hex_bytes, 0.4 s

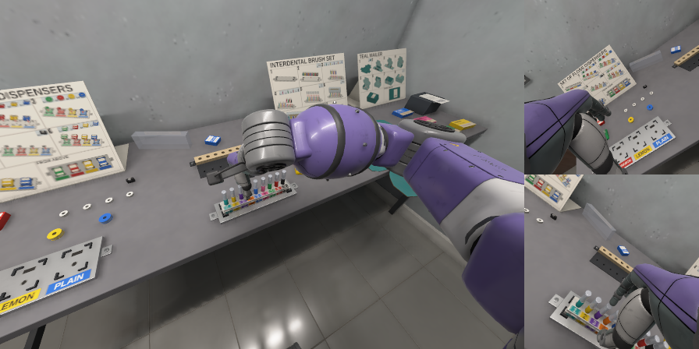R -50 333 291, 0 100 0, -43 0 90, 25, tips 15 19 124, 15 75 125, 6 44 74, -10 41 66. L -439 118 6, 0 100 0, 43 0 -90, 96, tips 15 12 123, 21 -106 124, 4 -106 125, -13 -107 122. Base. Head -25 45. Camera 440, 0 70 71, 100 0 0

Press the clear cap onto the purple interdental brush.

7FF7E584481980C800BBD800800800800800800800800800800800800800800800800800800000800800800800800800800800800800800800800800800800800
